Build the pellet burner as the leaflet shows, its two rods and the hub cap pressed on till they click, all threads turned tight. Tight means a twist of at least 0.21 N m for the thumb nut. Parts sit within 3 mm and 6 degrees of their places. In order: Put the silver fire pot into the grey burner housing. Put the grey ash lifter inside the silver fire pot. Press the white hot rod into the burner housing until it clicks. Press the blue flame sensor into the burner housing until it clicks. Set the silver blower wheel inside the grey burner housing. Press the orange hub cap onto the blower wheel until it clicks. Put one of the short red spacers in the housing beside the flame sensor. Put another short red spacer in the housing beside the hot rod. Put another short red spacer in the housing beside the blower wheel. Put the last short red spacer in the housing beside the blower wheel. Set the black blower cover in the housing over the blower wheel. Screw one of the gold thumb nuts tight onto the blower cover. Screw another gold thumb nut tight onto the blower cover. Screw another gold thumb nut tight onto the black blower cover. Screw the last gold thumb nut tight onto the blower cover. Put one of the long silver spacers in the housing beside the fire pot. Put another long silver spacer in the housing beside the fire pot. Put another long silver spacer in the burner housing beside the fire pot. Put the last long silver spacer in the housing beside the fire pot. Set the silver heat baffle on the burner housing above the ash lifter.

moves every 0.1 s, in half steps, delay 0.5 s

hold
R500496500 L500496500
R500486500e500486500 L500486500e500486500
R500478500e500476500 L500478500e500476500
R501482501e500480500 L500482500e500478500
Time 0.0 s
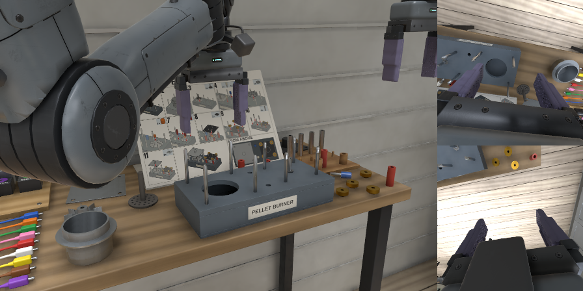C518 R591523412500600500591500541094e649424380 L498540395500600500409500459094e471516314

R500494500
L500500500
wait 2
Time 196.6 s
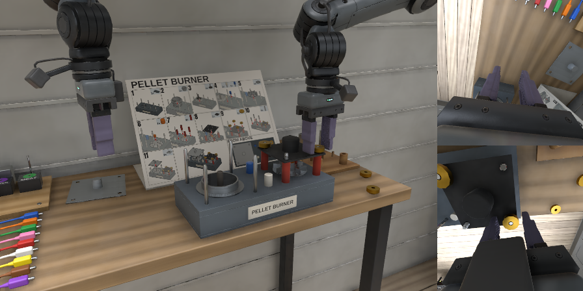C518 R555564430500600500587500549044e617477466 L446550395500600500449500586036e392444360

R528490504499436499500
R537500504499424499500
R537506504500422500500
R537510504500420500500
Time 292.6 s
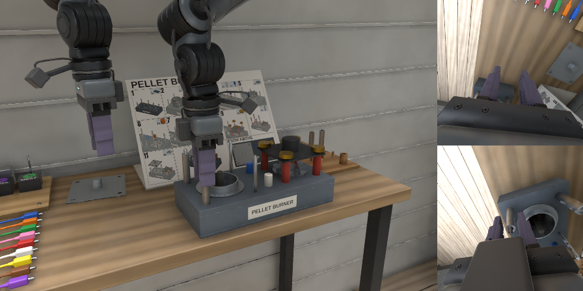C518 R492567397500600500468500595030e531468452 L446550395500600500449500586036e392444360

R553484574e555458564
R564498585e577476567
R564500585e584480563
R563500584e587476558
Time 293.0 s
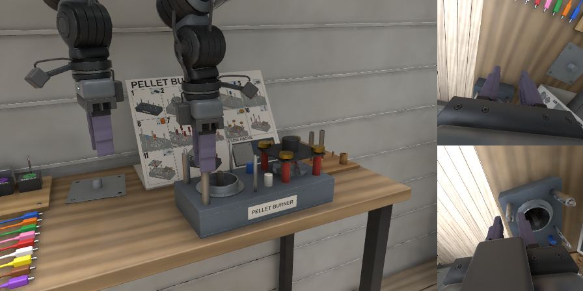C518 R493558398500600500468500595030e532463454 L446550395500600500449500586036e392444360

R563500584e595482551
R563502584e605492544
R563504584e605490536
R563506584e600482527
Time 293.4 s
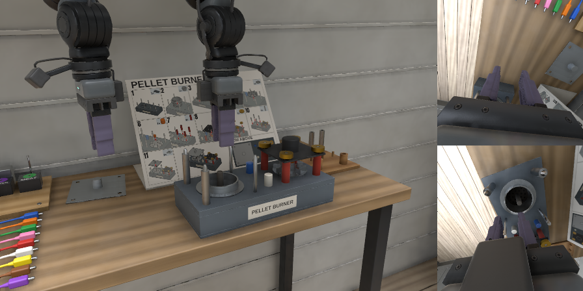C518 R503552413500600501468499595030e542453467 L446550396500600500449500586036e392444360

R563506584e596478520
R563506584e593474514
R564506585
R563508584
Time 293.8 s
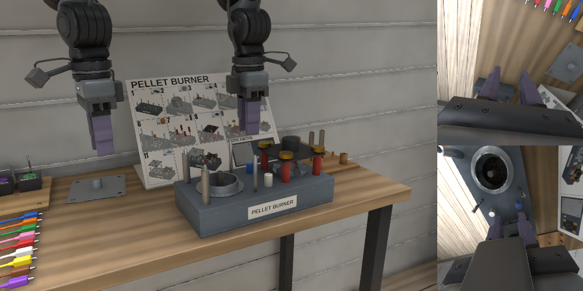C518 R517552431500600500468500595030e563450478 L446550395500600500449500586036e392444360

R563508584
R564508585
R561506585
R563506584
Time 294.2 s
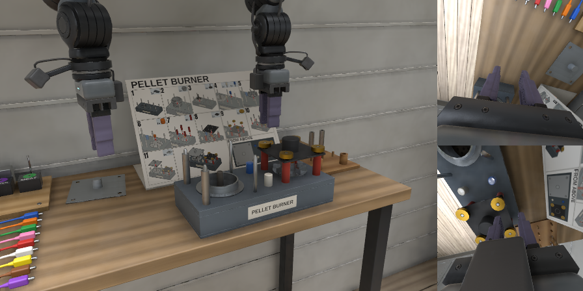C518 R531553450500600500468500595030e585445483 L446550395500600500449500586036e392444360

R563508584
R563508584e554508482
R561508582e544512483
R559516577
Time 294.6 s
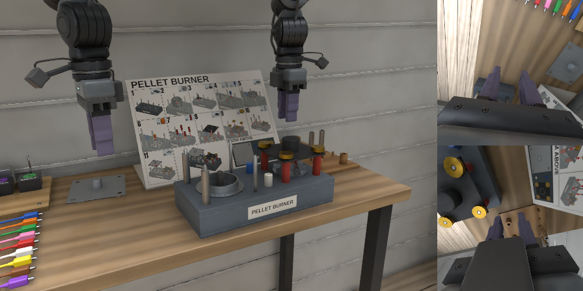C518 R546555469500600500468500595030e604442482 L446550395500600500449500586036e392444360

R549524569500500500500
R530536540
R511540512
R499528499
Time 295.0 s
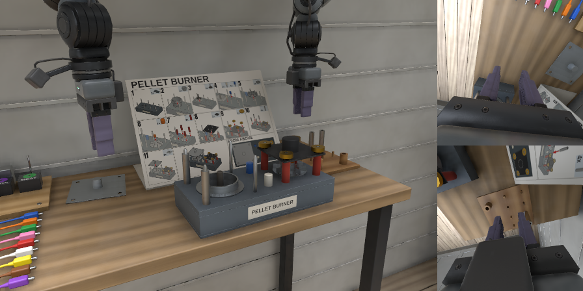C518 R559556488500600500468500595030e617441479 L446550395500600500449500586036e392444360

hold
hold
hold
R500518500
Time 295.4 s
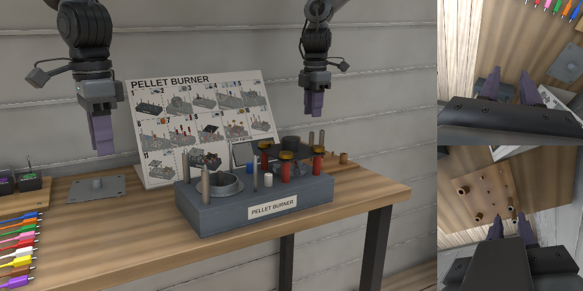C518 R569561501500600500468500595030e620444477 L446550396500600500449500586036e392444360

R500538500
R499550499
R499550501
R500540500
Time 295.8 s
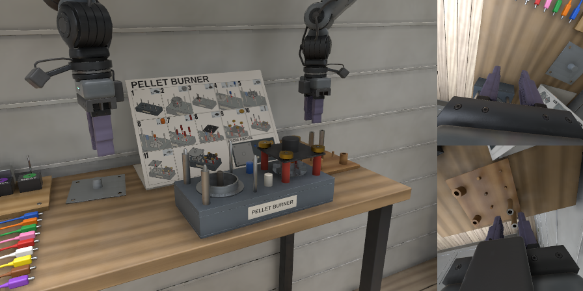C518 R570565501500600500468500595030e619446477 L446550396500600500449500586036e392444360

R500530500
R501516501
R500504500
hold
